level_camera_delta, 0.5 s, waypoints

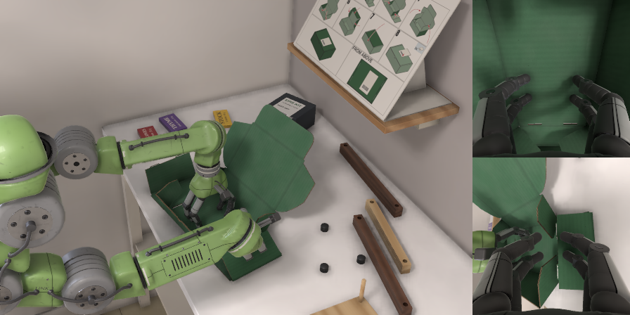R 26 1051 1118, 10 69 72, 46 61 -64, 28, tips 19 -22 147, 18 22 147, -18 27 148, -18 -22 146. L -70 1108 1249, 0 100 1, -84 0 -54, 66, tips 19 41 147, 18 -41 146, -18 -41 146, -18 40 146. Base. Camera 1125, 0 59 81, 100 0 0

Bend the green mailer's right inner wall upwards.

R525486467500500500501t500500500i500500500m500498499r500499500 L496515500500499500500t501500500i500500501m500500500r500505502 B500500500
